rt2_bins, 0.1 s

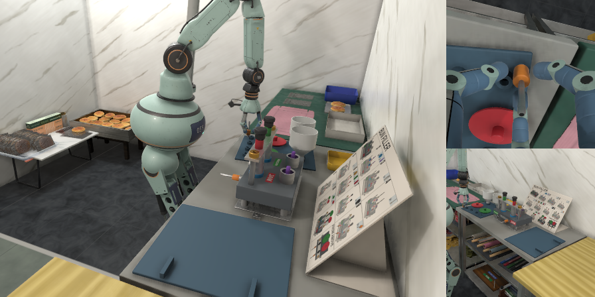R 282 138 47, 0 0 -100, 30 95 0, 32, tips 0 -24 146, 20 12 146, -21 12 146. Base. Camera 605 -1171 543, -29 86 -41, 94 34 5

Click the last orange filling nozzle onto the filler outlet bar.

0 128 128 127 128 128 128 198 128 128 128 128 128 128 128 128 128 128 128 128
